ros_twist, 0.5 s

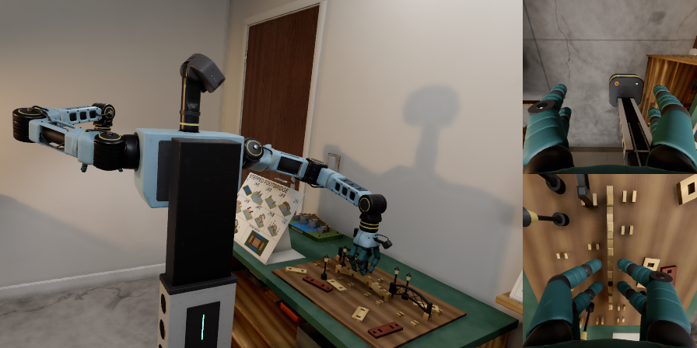R -292 -507 76, 0 0 -100, -6 100 0, 20, tips 18 -18 131, 19 18 131, -19 18 131, -19 -18 131. L 449 209 280, 0 0 -100, 0 -100 0, 112, tips 19 66 131, 19 -66 131, -19 -66 131, -19 66 131. Base. Camera -1062 388 567, 84 -51 -18, -50 -86 9

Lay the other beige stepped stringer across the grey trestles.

right_twist: {linear: {x: 0.001, y: 0.000, z: -0.031}, angular: {x: 0.00, y: 0.00, z: -0.02}}
right_gripper: {position: 0.020}
right_thumb: {thumb_x: 0.000, thumb_y: 0.000, thumb_z: 0.000}
right_index: {index_x: 0.000, index_y: 0.000, index_z: 0.000}
right_middle: {middle_x: 0.000, middle_y: 0.000, middle_z: 0.000}
right_ring: {ring_x: 0.000, ring_y: 0.000, ring_z: 0.000}
left_twist: {linear: {x: 0.000, y: 0.000, z: 0.000}, angular: {x: 0.00, y: 0.00, z: 0.00}}
left_gripper: {position: 0.112}
left_thumb: {thumb_x: 0.000, thumb_y: 0.000, thumb_z: 0.000}
left_index: {index_x: 0.000, index_y: 0.000, index_z: 0.000}
left_middle: {middle_x: 0.000, middle_y: 0.000, middle_z: 0.000}
left_ring: {ring_x: 0.000, ring_y: 0.000, ring_z: 0.000}
cmd_vel: {linear: {x: 0.000, y: 0.000}, angular: {z: 0.000}}
